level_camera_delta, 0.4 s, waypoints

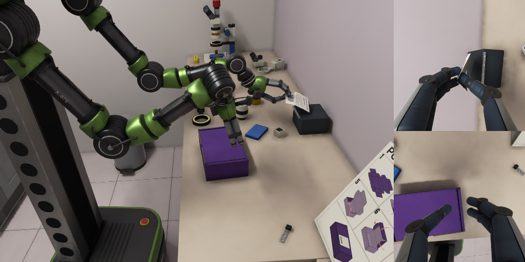R 81 566 838, 24 97 -7, 7 -9 -99, 27, tips 0 -23 145, 12 22 147, -12 21 146. L 311 567 1124, 93 26 -25, -25 97 7, 0, tips 0 6 145, 12 -5 147, -12 -5 146. Base. Camera 1482, -4 53 84, 100 8 0

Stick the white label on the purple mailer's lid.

R499500499500500500501t500500500i500500500m500500500 L414493444499497500500t500498499i500502499m500502500 B500500500
